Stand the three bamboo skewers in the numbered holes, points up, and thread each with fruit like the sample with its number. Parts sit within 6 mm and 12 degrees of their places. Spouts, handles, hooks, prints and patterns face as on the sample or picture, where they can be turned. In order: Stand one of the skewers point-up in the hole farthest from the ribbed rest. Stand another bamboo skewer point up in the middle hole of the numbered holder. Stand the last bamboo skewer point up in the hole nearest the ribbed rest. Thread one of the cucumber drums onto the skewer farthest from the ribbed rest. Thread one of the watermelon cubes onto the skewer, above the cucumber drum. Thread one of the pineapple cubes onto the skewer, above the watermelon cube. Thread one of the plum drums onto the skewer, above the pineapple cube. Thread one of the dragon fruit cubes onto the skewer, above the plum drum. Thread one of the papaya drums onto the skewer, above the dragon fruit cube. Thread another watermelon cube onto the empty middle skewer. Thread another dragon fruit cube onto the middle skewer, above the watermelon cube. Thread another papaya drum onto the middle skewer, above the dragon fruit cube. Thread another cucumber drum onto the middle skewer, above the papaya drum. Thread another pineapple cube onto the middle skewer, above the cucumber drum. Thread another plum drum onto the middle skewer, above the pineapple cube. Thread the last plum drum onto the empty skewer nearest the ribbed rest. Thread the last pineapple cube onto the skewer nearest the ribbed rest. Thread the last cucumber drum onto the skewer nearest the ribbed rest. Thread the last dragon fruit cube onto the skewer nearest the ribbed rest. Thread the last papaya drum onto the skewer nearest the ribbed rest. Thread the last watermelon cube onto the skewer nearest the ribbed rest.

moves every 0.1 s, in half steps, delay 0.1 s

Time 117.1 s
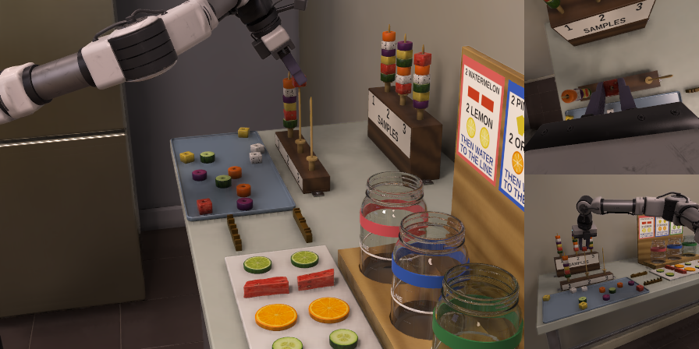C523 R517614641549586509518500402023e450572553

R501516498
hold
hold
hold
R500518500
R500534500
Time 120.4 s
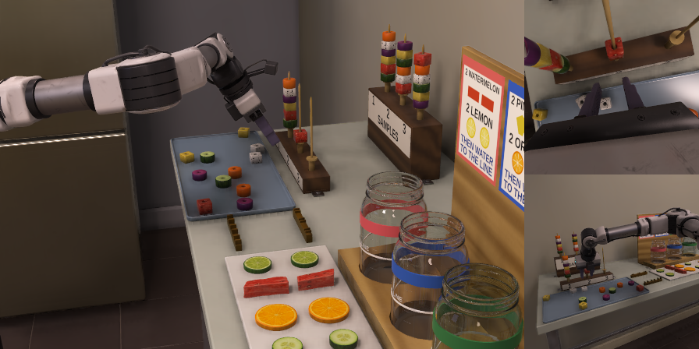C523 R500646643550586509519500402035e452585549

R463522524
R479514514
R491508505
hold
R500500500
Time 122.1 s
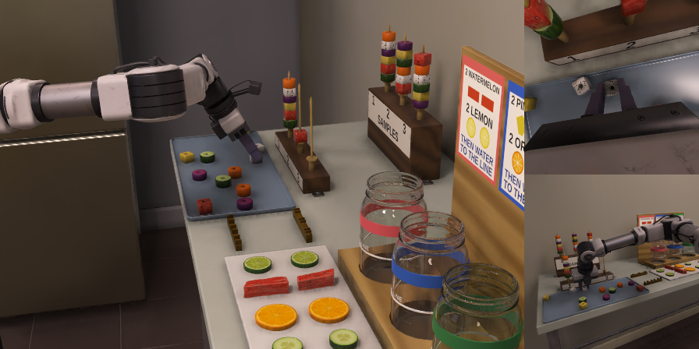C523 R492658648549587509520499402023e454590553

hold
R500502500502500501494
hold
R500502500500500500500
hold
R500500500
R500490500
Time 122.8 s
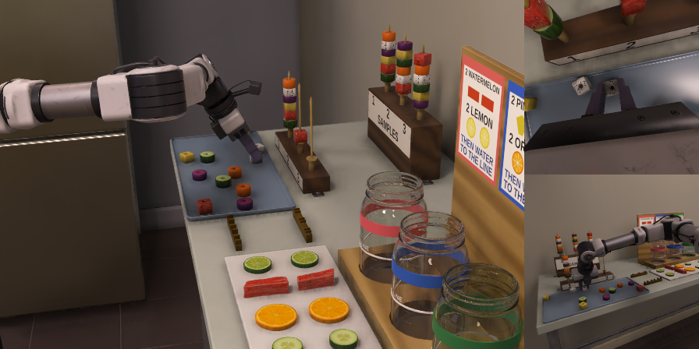C523 R492658648549586510520500402023e454590553

R500476500
R503452500
R507432498
R516416493
R526408487
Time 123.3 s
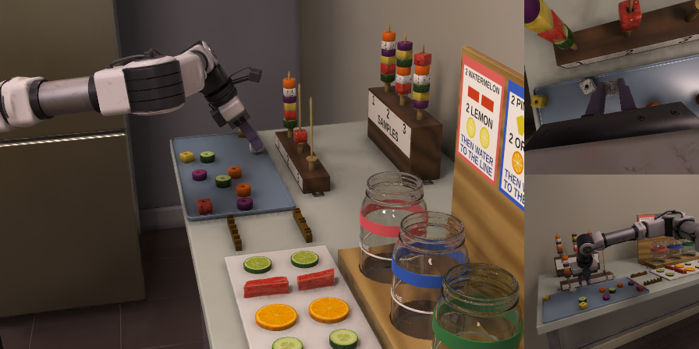C523 R493649648549587510520500402023e453586552

R535404485500502500500
R539406483
R542408483
R542410483
R541418484
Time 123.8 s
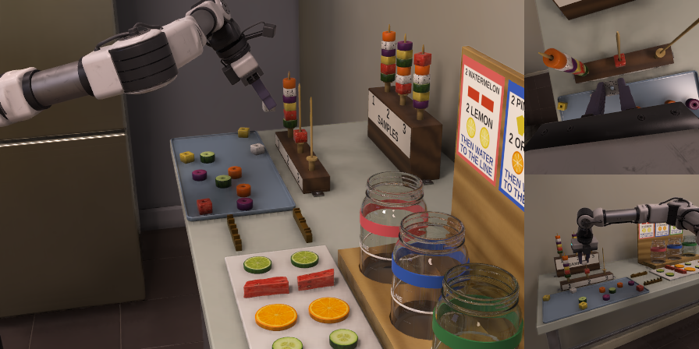C523 R502624644549587509519500402023e450575550

R538432485
R530454488
R519474492500502500500
R509488495
hold
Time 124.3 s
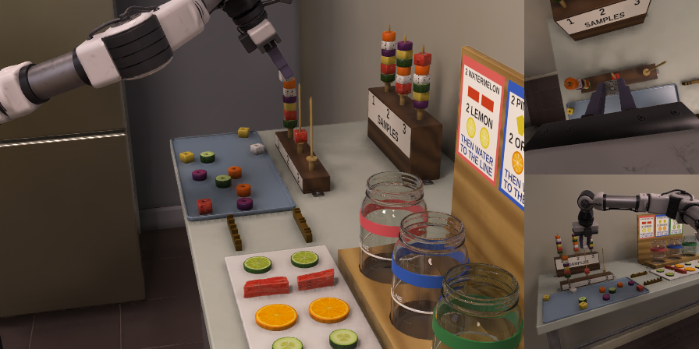C523 R510609640549587509518500402023e449570551

hold
hold
hold
R513502503
R526504506
R531508507
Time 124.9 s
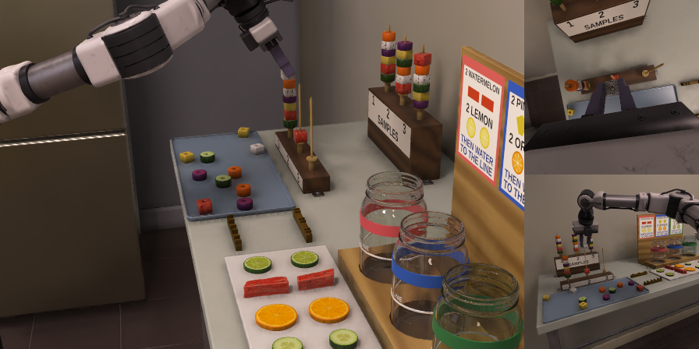C523 R512608640549587509518500402023e449570551

R526512503
R516514503
R507518501
R500524500
R498530499
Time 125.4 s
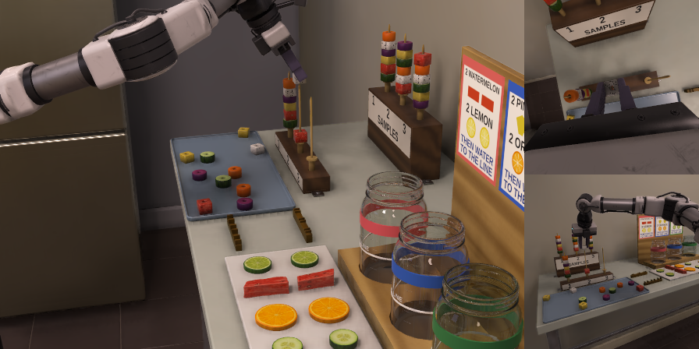C523 R517611641549587509518500402023e450572554

R500544500
R502564501
R500582500500500500500
R501592498
R500582500
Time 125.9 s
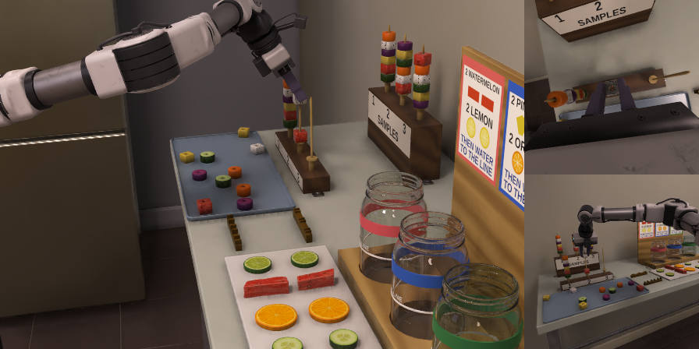C523 R517626641550586509518500402023e452580552

R499564502
R499544502
R500530500
R500518500
hold
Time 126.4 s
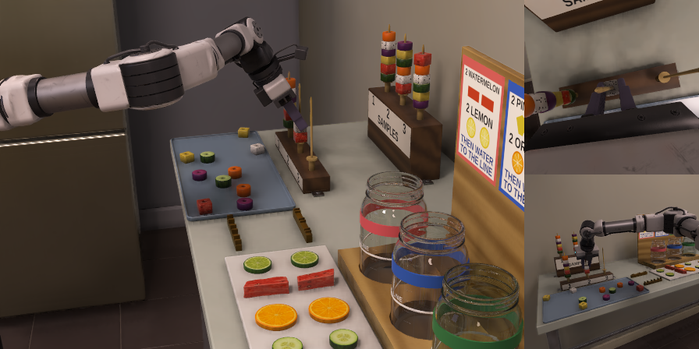C523 R517638641550586509518500402023e453584552

hold
R502506501500500503514
R502502501
hold
hold
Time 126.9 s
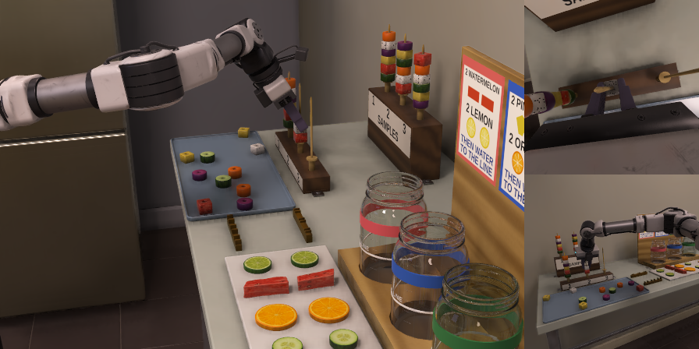C523 R517638641549586509518500402023e453584552

hold
hold
hold
hold
hold
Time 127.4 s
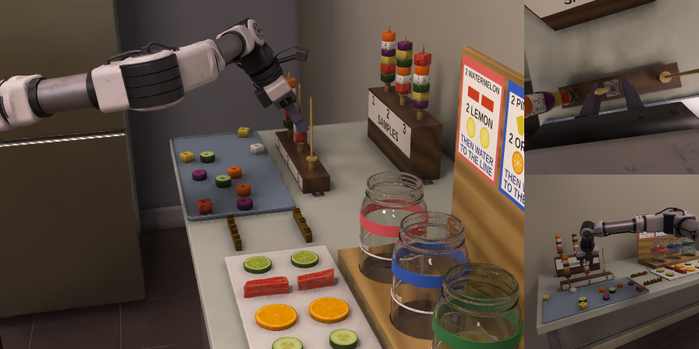C523 R517639641549587509518500402037e453584552

hold
R487500497
R467500494500500500503
R440502485500496500500
R418508477500494500500
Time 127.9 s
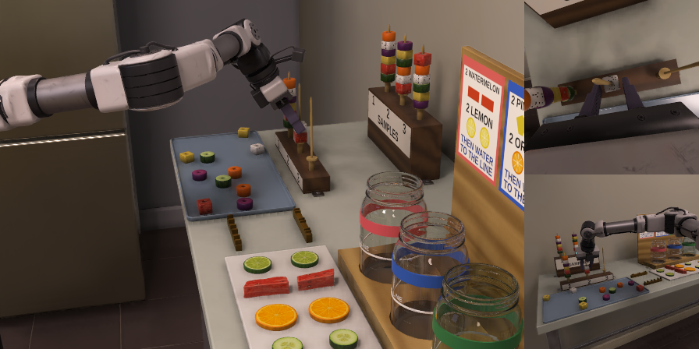C523 R514639641549587509518500402037e453584550

R406522467500492500500
R402536459500490500500
R407544459500492500500
R418542462499492502500
R440532472499494502500
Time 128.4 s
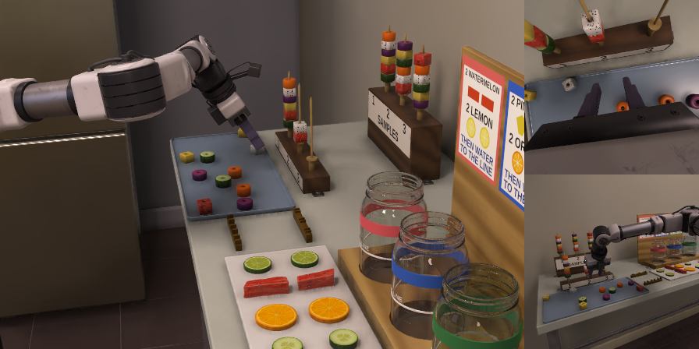C523 R489646631549586513526500403040e446585533

R463522483499496502500
R482512493500498500500
hold
hold
hold
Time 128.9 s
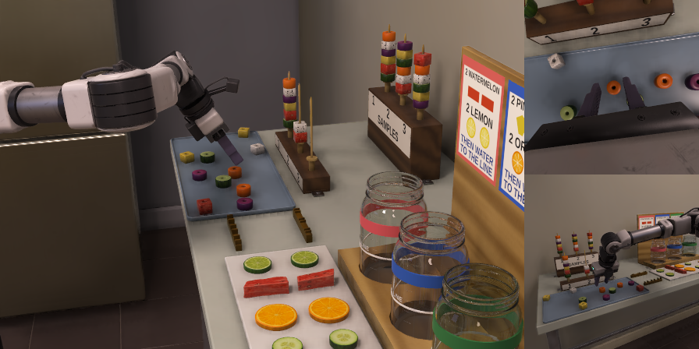C523 R482650628549586514528500404040e445586530

R501512498
R501524498
R500534500
R500536500499500502483
R500526500
R500512500
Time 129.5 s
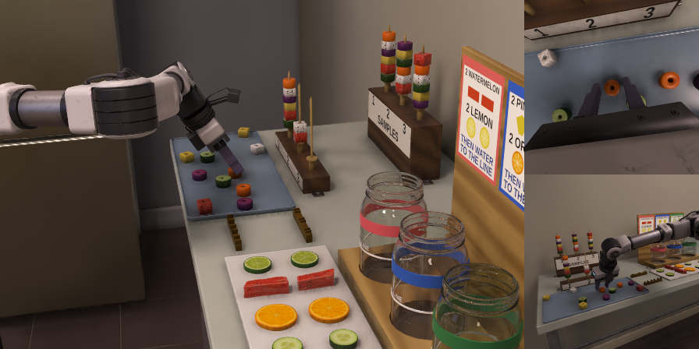C523 R482656628548587514528500404040e446589530

hold
hold
hold
hold
hold
R500488500
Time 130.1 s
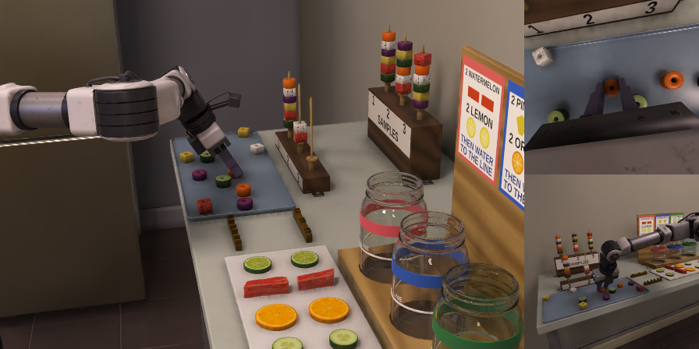C523 R482658628548587514528500404026e446590530

R502472501
R506446502500502500500
R512424504500504500500
R528410513500504500500
R546408519500506500500
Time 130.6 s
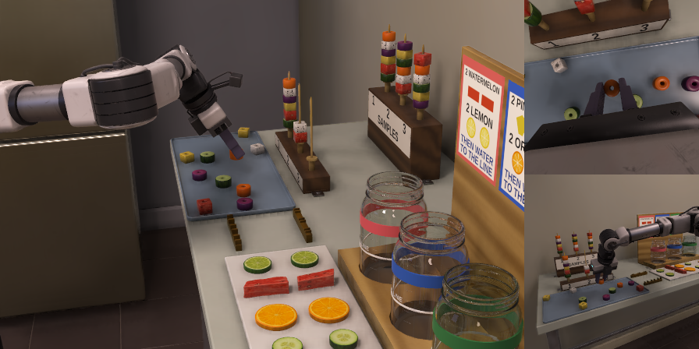C523 R483645628548587513526500404026e445585530

R558408524500506500500
R560410525500506500500
R561412526500506500500
R563414527
R564424526501504498500
